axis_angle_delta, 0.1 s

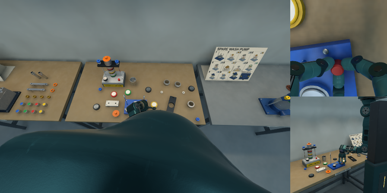R 367 124 35, 6 0 -100, -91 41 -5, 13, tips 0 -16 151, 11 7 151, -13 7 151. Base. Camera 91 19 885, 43 13 -89, 29 -96 0

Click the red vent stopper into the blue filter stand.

position: 0.0 0.0 0.3; rotation: 0.19 -0.98 0.11 0.2; gripper: 0.8; thumb: 0.0 1.5 -0.8; index: -1.9 -1.1 -1.2; middle: 1.9 -1.1 -1.2
base: 0.0 0.0 0.0
